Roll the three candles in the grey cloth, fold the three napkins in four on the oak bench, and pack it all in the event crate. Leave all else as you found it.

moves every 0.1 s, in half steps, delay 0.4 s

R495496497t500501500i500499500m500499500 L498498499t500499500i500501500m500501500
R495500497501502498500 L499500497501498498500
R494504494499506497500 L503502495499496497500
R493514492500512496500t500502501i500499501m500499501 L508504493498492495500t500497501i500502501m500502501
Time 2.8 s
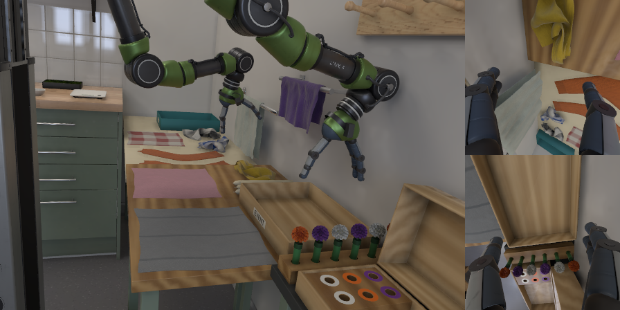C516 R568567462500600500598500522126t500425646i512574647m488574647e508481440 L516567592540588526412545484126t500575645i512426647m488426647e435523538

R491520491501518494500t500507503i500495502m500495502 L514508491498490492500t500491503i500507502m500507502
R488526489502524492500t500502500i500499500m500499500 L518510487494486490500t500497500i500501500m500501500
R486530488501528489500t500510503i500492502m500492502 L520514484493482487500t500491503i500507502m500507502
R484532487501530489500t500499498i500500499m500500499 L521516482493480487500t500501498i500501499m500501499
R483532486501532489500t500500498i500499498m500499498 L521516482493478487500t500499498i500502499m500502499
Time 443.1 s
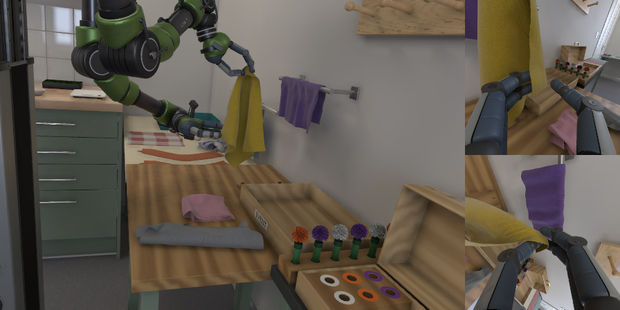C516 R514515531587548509547413510000t500496646i512505648m488504647e446508454 L499564525586500450450500414025t500521645i512479646m488479646e404519520

Lt500498499i500501500m500501500
L500498500t500494498i500504499m500504499
L501498498t500490497i500507498m500508498
L501498498t500501501i500500501m500499501
Lt500502501i500499501m500499501
L501498498t500499500i500502500m500501500
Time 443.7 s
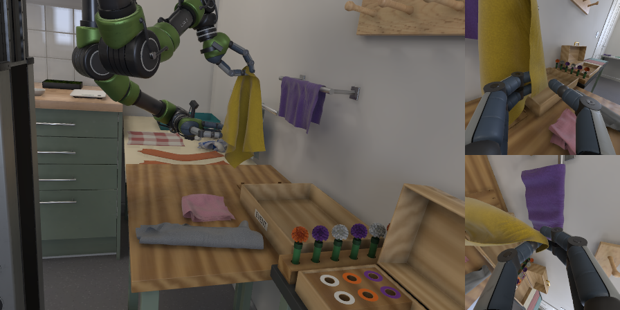C516 R514515531587548509547413510000t500496646i512505648m488504647e446508454 L499564526586500450450500414019t500518645i512482646m488481646e404519520

Lt500502501i500499500m500500501
L500498500t500496499i500504499m500504499
L500498500t500502501i500499500m500500501
Lt500498500i500502500m500502500
Lt500502501i500499501m500500501
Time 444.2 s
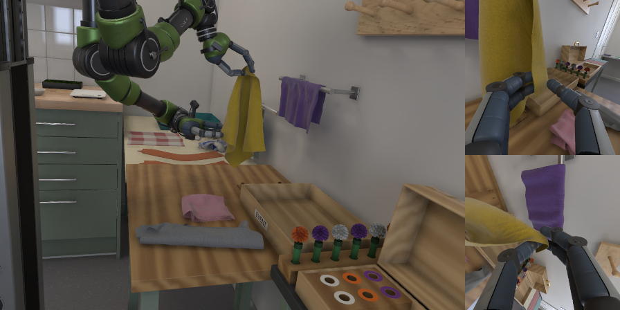C516 R514515531587548509547413510000t500496646i512505648m488504647e446508454 L499564526586500450450500414013t500514644i512485646m488484646e405519520

Lt500499500i500501500m500502499
L501500498t500501501i500500501m500501500
Lt500497499i500502499m500503499
Lt500492497i500506498m500507498
Lt500499500i500501500m500501500
Lt500497499i500503499m500502499
Lt500503502i500498501m500498501
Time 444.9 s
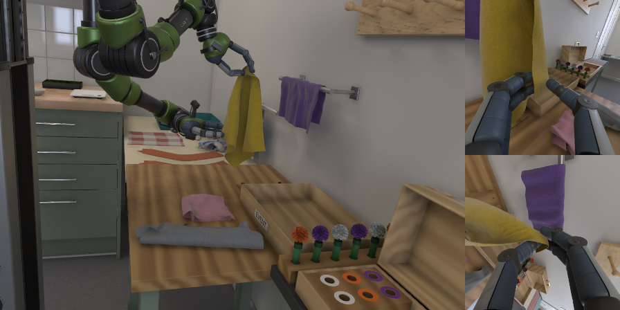C516 R514515531587548509547413510000t500496646i512505648m488504647e446508454 L500564526586500450450500414011t500515645i512486647m488487646e405519520

L500498500t500498499i500502499m500502499
Lt500493497i500505498m500505498
Lt500488494i500509496m500510496
L499498497t500488494i500509496m500510496
L499498497i500507497
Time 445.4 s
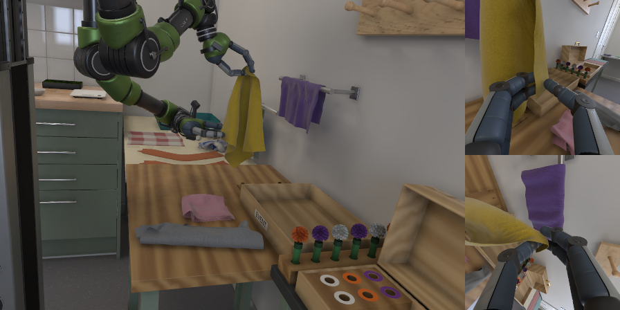C516 R514515531587548509547413510000t500496646i512505648m488504647e446508454 L500564526586500450450500414005t500511644i512489646m488490646e405519521

Li500507498
hold
hold
hold
hold
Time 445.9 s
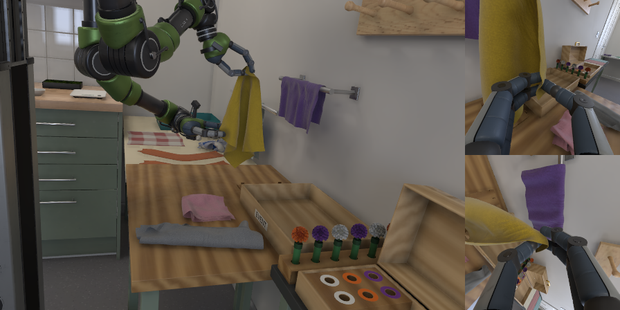C516 R514515531587548509547413510000t500496646i512505648m488504647e446508454 L500564526586500450450500414000t500505642i512494644m488494644e406519521

hold
Lt500491496
hold
Lm500508497
Li500507497
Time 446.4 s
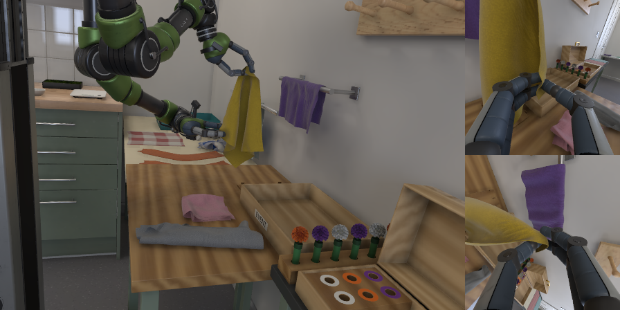C516 R514515531587548509547413510000t500496646i512505648m488504647e446508454 L500564526586500450450500414000t500505642i512494644m488494644e406519521

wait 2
L498498499
R497498496500498500500 L498496504503498499500
L494496511510496498500
R496498495500496500500 L492494519517492498500
R495500493502496501500 L489492526522490498500
R495500493502494501500 L486490534527488496500
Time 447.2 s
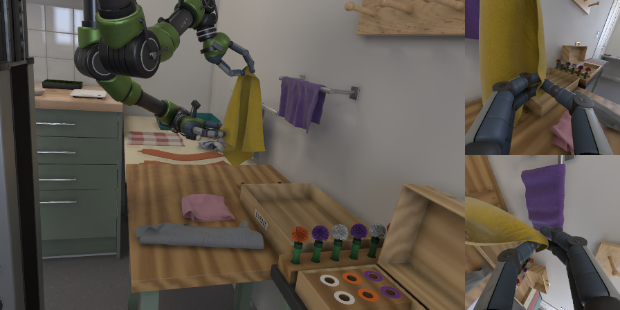C516 R514515531587548509547413510000t500496646i512505648m488504647e446508454 L500564526586500450450500414000t500505642i512494644m488494644e406519521

R495500493502494501500 L485488540531488496500
R495500493504494502500 L486488543533488497500
R495500493504494502500 L487486541535490498500
R492500494504494502500 L489486542535490498500
R492500494504494502500 L489486542536492497500
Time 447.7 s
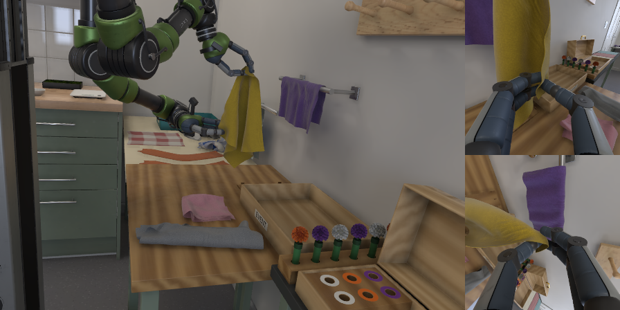C516 R514515531587549512547413511000t500496646i512505648m488504647e445509453 L499563531589504455455511412000t500505642i512494644m488494644e403519518

R493500492504494502500 L488486539535494498500
R495500493504494502500 L488484539535496498500
R495502493504492502500 L489484537535496498500
R494502494504492502500 L489484537535498498500
R495502493504492502500 L490484536534500500500
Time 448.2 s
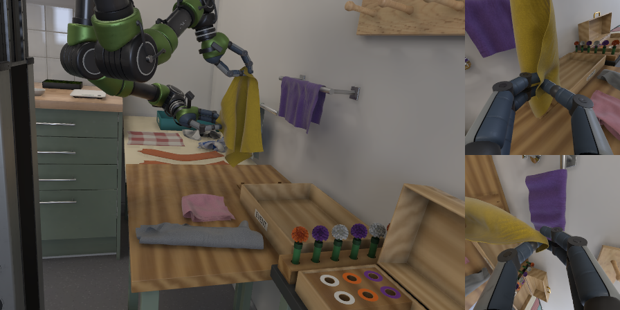C516 R513515530585550517548413512000t500496646i512505648m488505647e445510450 L496561541592513464462535414000t500505642i512494644m488494644e400518513

R495504493504494502500 L492484536534502500500
R495506493504494502500 L493484535536504501500
R495508493504494502500 L494484536538508502500
R493512492504494502500 L495482534538510505500
R493514492504494502500 L497482535538512505500
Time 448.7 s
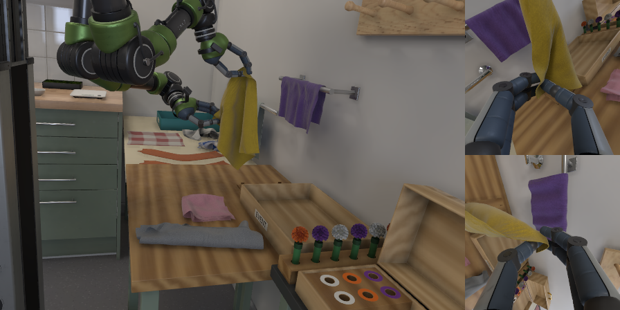C516 R512516529583550523549414512000t500496646i512505648m488505647e444511447 L494558550593521470464557426000t500505642i512494644m488494644e399518511

R495516493503492504500 L498480533538514505500
R496518491504492505500 L500480534537516506500
R496520491504492505500 L501478532536514506500m500508497
R495522493504494505500 L502480530536514506500
R495524493504494505500 L502478530534512505500t500491496
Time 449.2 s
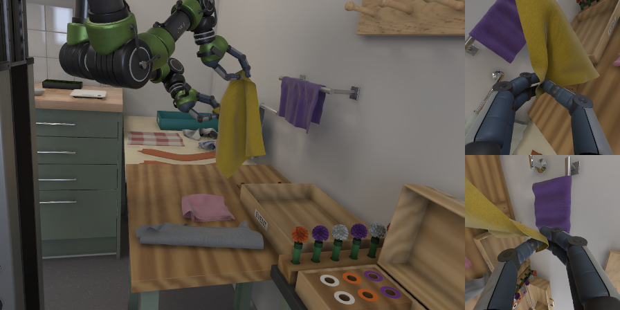C516 R511518528581551528550414512000t500496646i512505647m488505647e443513444 L493555558591531472459574447000t500505642i512494644m488494644e400518513

R493526492504492505500 L502476530531510505500
R493528492504492505500 L502474530528506506500
R492530494503492506500 L502474530527502505500i500508497
R492538494502492508500 L505470530521496507500m500509497
R490546493504492509500 L505468528518490509500
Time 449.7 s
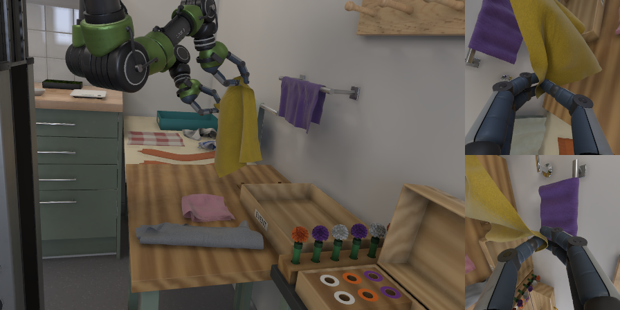C516 R510523528578553533552416512000t500496646i512505647m488505647e442514440 L493551566586542472451583473000t500505642i512494644m488494644e403519517

R490550493504492509500 L507466524513484514500t500490495m500509496
R490552493504492509500 L507468522509480516500
R492544494502494508500 L505472516507482513500m500509496
R494532494501496507500 L503478511503486511500
R495518497
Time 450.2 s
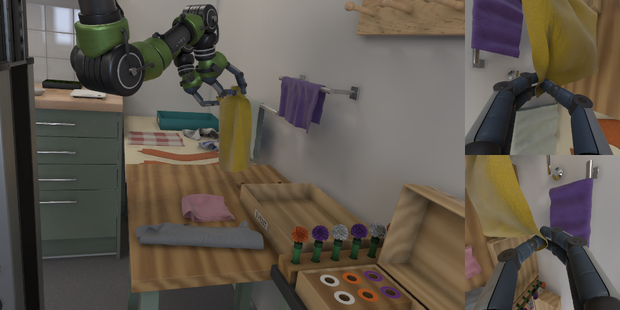C516 R509531527573556539556418513000t500496646i512505647m488505647e441516435 L494545573584551480447584489000t500505642i512494645m488495645e405519520

L500494500501496503500
hold
hold
hold
hold
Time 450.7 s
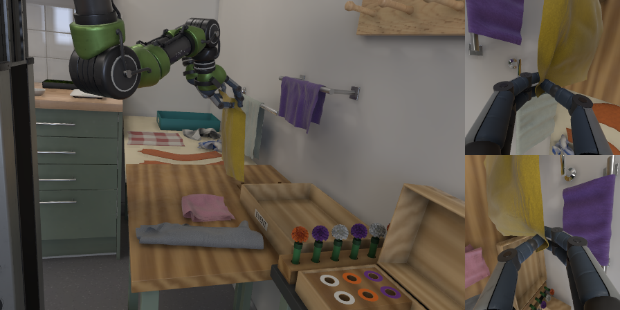C516 R507540526568559543560421514000t500496646i512505647m488505647e440516431 L496540578580559492440579486000t500505642i512494645m488495645e407519522

hold
R499498497
hold
hold
hold
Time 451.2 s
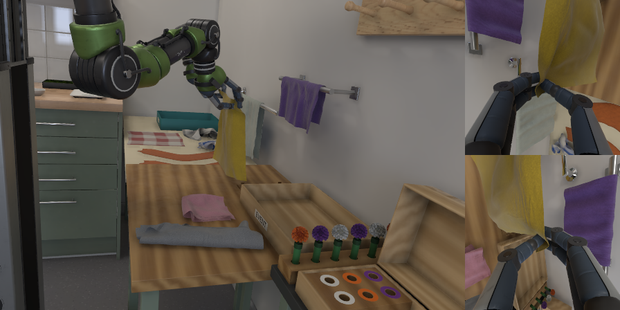C516 R507540526568560543560421514000t500496646i512505647m488505647e440516431 L496540578580560493440579486000t500505642i512494645m488495645e407519522

hold
hold
hold
hold
hold
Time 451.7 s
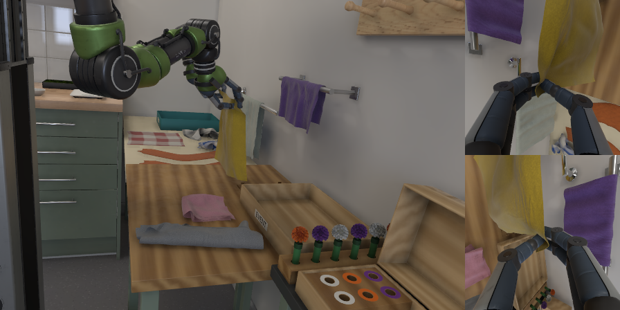C516 R507540526568560543560421514000t500496646i512505647m488505647e440516431 L496540578580559493440579486000t500505642i512494645m488495645e407519522

hold
R504506497501500503500 L504506497501500503500
R507516499502500505500 L507514499501498507500
R511528501500500509500 L510528498502498510500
R509538500499500511500 L507536499501496514500
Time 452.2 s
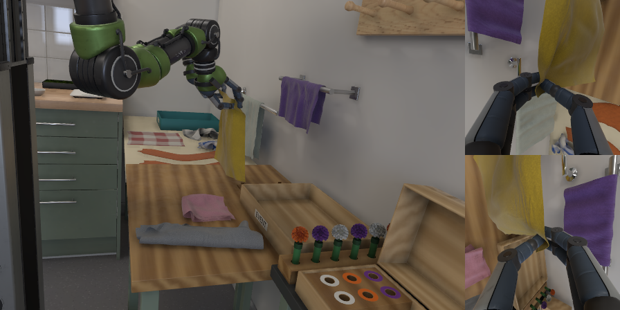C516 R507540526568560543560421514000t500496646i512505647m488505647e440516431 L496540578580560493440579486000t500505642i512494645m488495645e407519522

R499544497500500513500 L499542497501498514500
R488546493500498513500 L487544495500498513500
R467542489500498513500 L467542489498500512500
R453540486501498512500 L451540485499500511500
R442534485501498512500 L442534485499500511500
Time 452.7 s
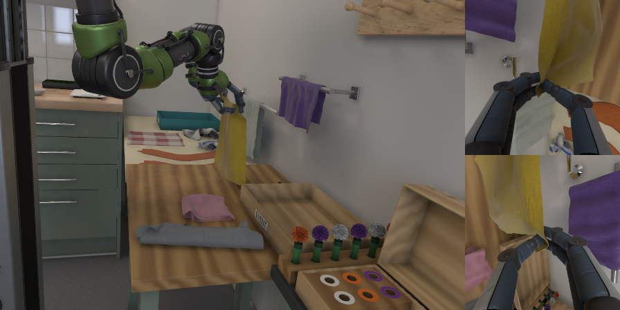C516 R509545527565563543563424515000t500496646i512505647m488505647e441516432 L497545578577564494436576486000t500505642i512494645m488495645e408519523

R442532485500498509500 L442532485499500511500
R442528485500498509500 L442528485499500511500
R442528485499498511500 L444528486497500510500
R445530484499498511500 L444528486497500510500
R447532485499498511500 L446530487499498511500
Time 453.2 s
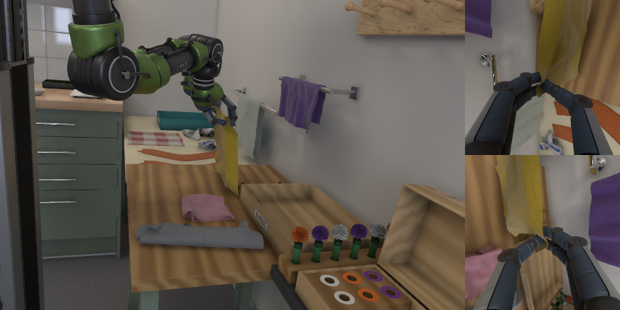C516 R502554525558569544570431515000t500497646i512505647m488505647e439517429 L490554576571571494429569485000t500505642i512494645m488495645e405519520

R449534486500498513500 L449534486498500512500
R450536487499498515500 L450538487497500514500
R455540487500498516500 L453540486496500516500
R457544488499498518500 L455542487498500517500
R457546488499498518500 L457546488498500517500
